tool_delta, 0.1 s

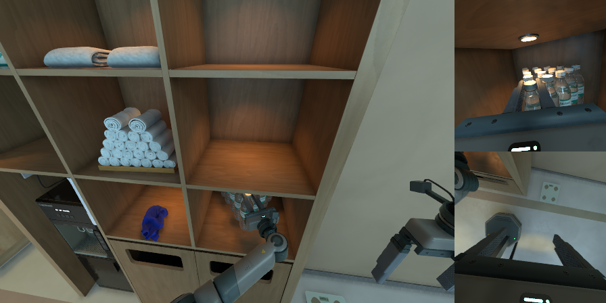R 412 434 197, 0 100 0, 99 0 -10, 128. L 94 556 598, -28 -2 96, 96 -1 28, 32. Base. Head 6 29. Camera 1638, 0 48 88, 100 0 0

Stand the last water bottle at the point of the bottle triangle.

R500500500 L499500500500501500514 B500500500
